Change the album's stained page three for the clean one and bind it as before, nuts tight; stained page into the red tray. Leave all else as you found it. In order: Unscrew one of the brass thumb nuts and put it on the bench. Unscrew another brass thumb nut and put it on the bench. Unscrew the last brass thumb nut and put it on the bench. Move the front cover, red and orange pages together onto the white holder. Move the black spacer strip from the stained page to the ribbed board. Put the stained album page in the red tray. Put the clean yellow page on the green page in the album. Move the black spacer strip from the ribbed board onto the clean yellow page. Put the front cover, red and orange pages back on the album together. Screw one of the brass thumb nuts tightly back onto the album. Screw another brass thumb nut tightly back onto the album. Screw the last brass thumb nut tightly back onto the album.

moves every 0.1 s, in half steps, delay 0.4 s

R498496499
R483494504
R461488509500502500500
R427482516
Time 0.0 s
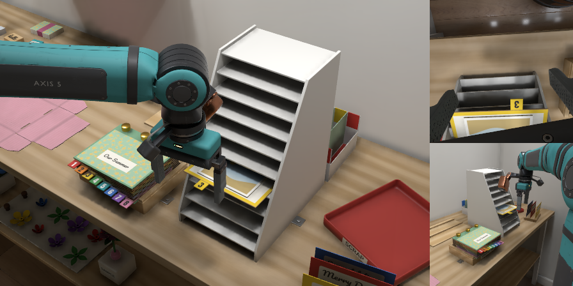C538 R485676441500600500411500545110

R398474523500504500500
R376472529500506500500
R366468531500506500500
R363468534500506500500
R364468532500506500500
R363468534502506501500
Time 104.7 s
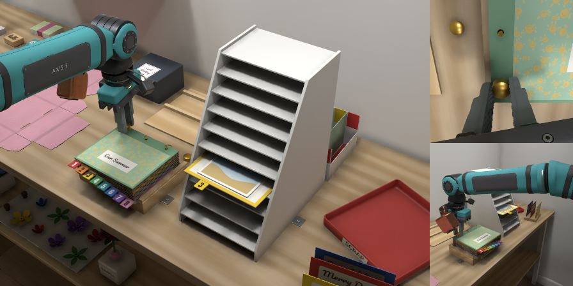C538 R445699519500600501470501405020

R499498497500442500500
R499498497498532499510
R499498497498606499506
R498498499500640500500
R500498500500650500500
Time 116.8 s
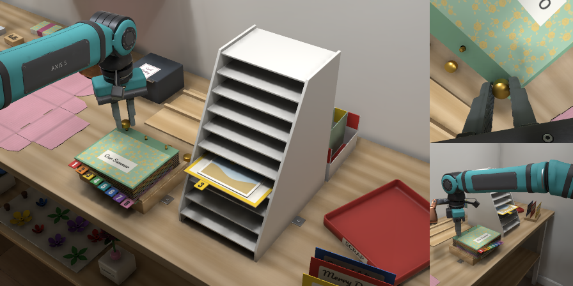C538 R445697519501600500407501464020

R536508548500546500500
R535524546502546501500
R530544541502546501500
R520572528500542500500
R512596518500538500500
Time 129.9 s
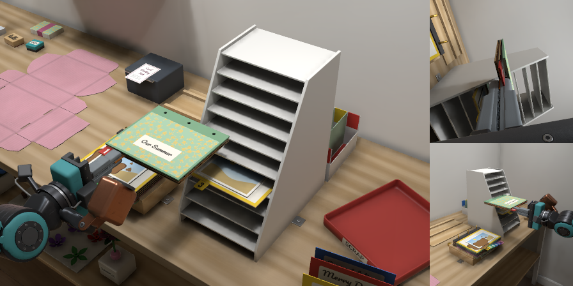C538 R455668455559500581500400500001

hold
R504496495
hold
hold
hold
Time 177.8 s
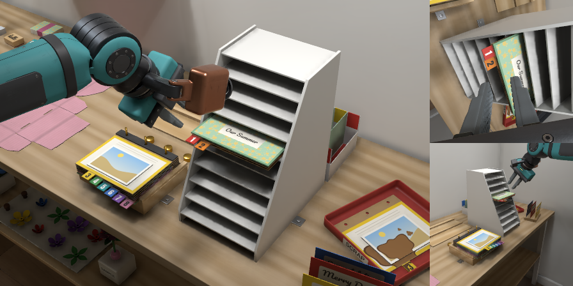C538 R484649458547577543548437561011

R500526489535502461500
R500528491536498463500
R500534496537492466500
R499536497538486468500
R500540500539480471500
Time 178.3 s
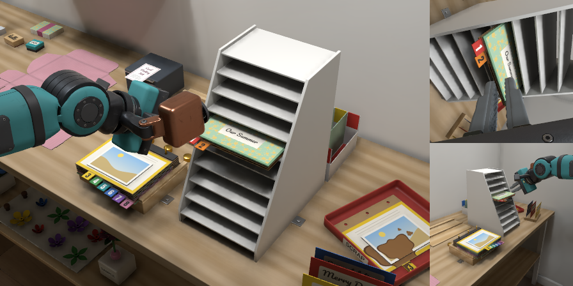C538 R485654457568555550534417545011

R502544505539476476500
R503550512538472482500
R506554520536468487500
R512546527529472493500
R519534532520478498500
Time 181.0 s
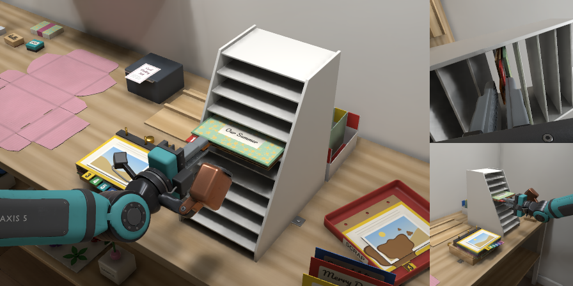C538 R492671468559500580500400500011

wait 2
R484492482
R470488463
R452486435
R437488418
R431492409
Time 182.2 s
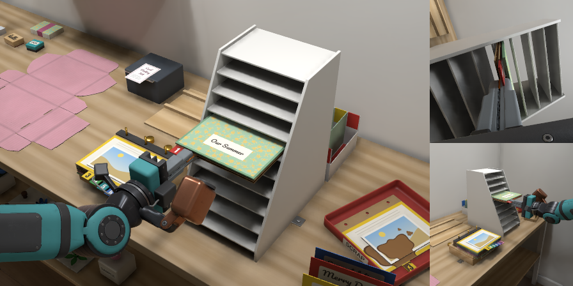C538 R484670456559500580500400500001

R383496539
R380498566
R381498577
R381498583
R382500586
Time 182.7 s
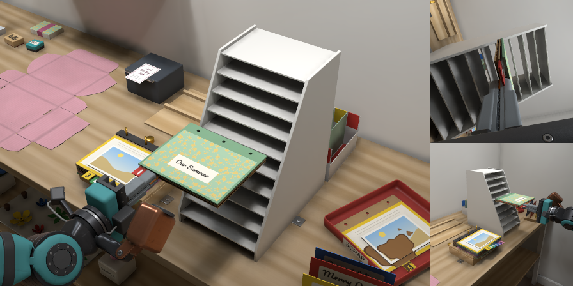C538 R465669444560500580500400500001

R384508587
R397526592
R410544596
R434568598
R452584595
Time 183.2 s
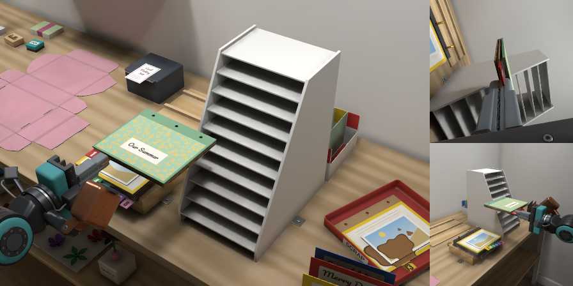C538 R444669458560500580500400500001

R471598592
R480600585
R487590566
R492572544
R493544521
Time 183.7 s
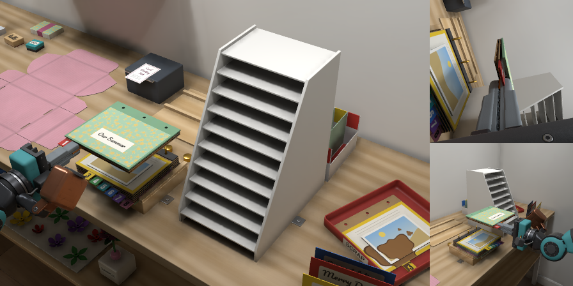C538 R427681478560500580501400500001

R497520507
hold
hold
hold
hold
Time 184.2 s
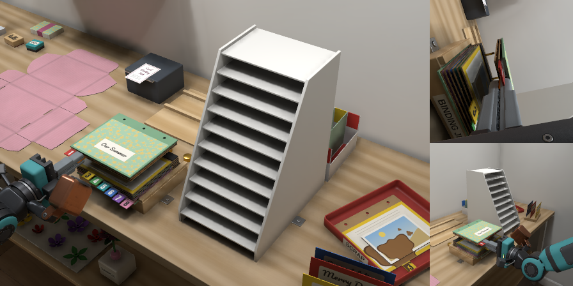C538 R425696489560500580500400500001

R501496498
R503496499
hold
R503496499501500498500
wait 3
R497504497
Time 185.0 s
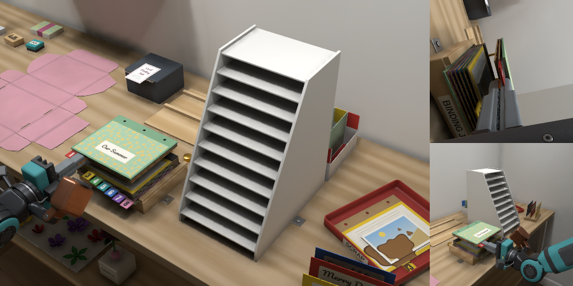C538 R425697490559500580500400500001

R498510495
R497516497
R499516497
hold
hold
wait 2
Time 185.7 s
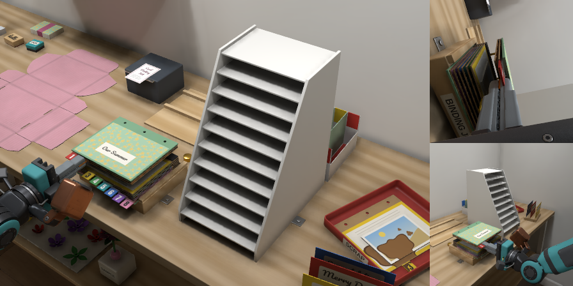C538 R425698489559500580500400500001

R499504497
R499512497
R499520497
R500522500
hold
hold
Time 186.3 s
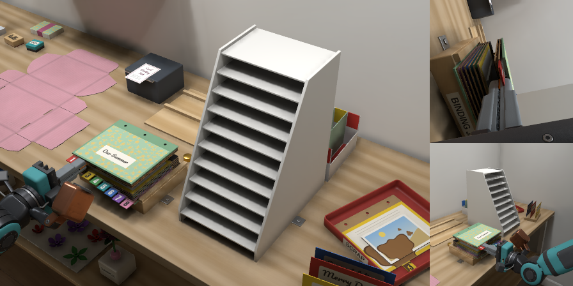C538 R425700489559500580500400500001

R499500497
hold
hold
hold
R499498497500502500514
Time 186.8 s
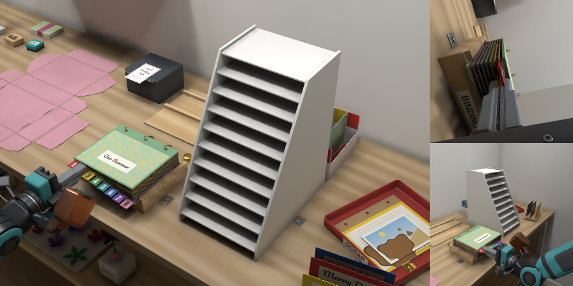C538 R425704489559500580500400500001

hold
hold
R500498500500500500500
R497498497
R485498478
R469494460498498499500
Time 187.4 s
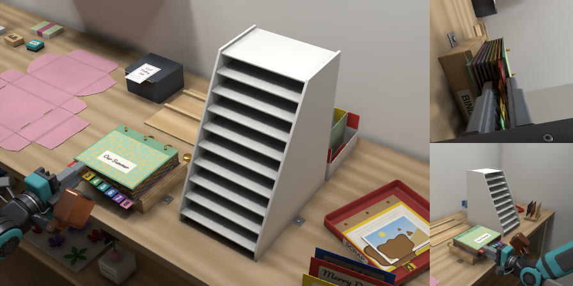C538 R425704489560500580500400500015

R466478457487494499500
R472460468476490496500
R490446493464486493500
R506440516457482492500
R518438530456480492500
R522438536454480491500
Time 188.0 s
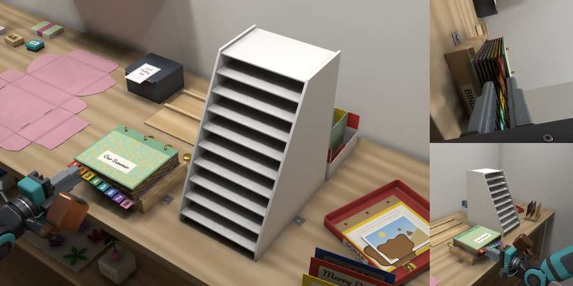C538 R422703485559501581500400501015

R520438535455480489500
R521438533455480489500
R521440533456480490500
R522446534456480490500
R523452536456478490500
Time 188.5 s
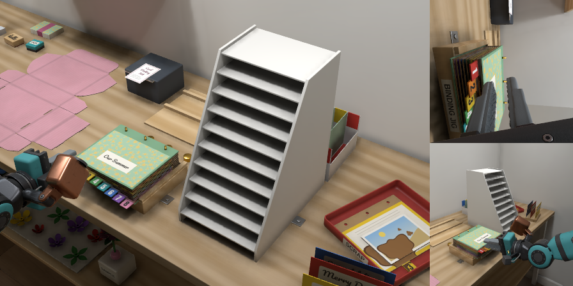C538 R422693488550520584493404528015

R524458539456478492525
R528462541456476492500
R530468541455476493500
R533474545457476494500
R536480548456478496500
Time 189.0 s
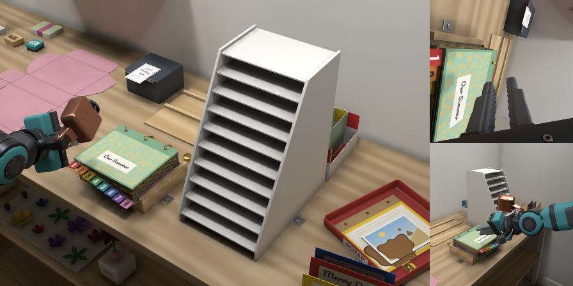C538 R427681495540545580479420556018

R538488554458478497500
R541494557457476499500
R545502561457476499500
R548506565457476499500
R549510567456476501500
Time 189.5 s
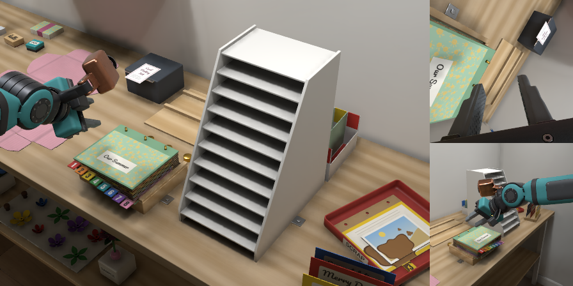C538 R434676505530567568466441573040

R551510568456474501500
R551510568457474503500
R553514569457474503500
R550526565459474504500
R545544561458476506500
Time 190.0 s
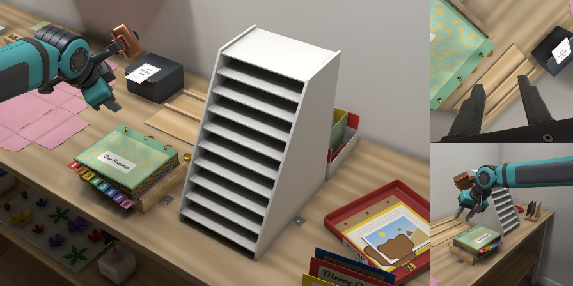C538 R442677516522583551454462580040

R535576546459480508500
R524604530460484511500
R513624515464488513500
R507626505468490514500
R502606501476494511500
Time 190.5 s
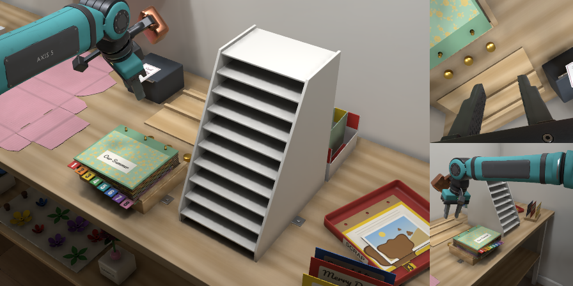C538 R453682531511596525439487578040

R501578498483496510500
R499544497
hold
hold
hold
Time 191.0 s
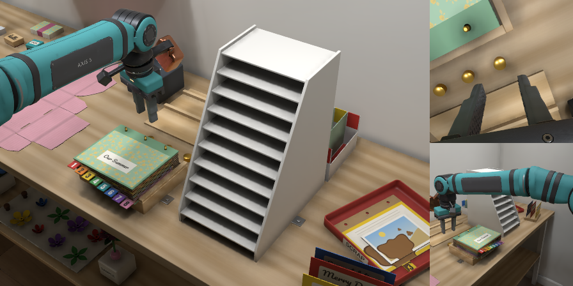C538 R456706534502600503433499575040

hold
R500512500500500500493
R500528500
R501546498
R501552498
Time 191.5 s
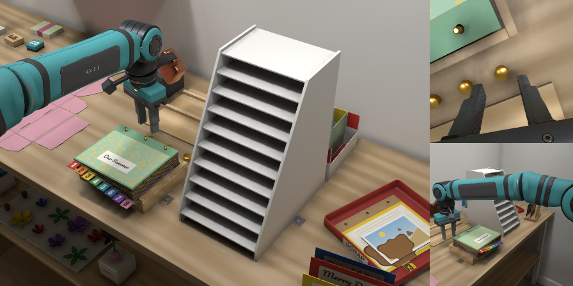C538 R456709534500600500433500574040

R499548497
R498536499
R498522499
hold
hold
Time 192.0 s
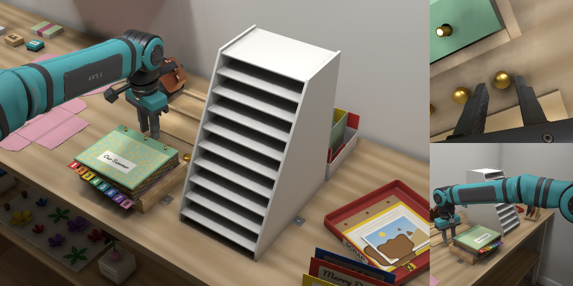C538 R456718534500600500433500574033

R499498497500500500467
hold
hold
hold
hold
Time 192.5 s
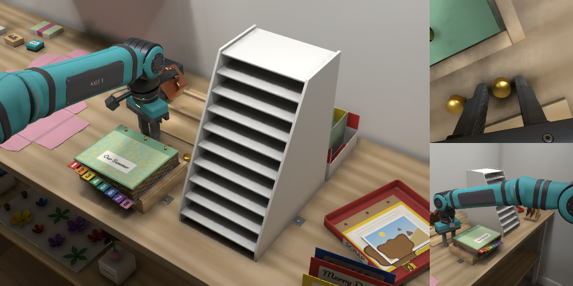C538 R456721534500600500433500574027

hold
R500482500501492498500
R500466500501484498500
R498440499500472500500
R499424497500464500500
R497412497500458500500
R497408497500456500500
R493416491500454500500
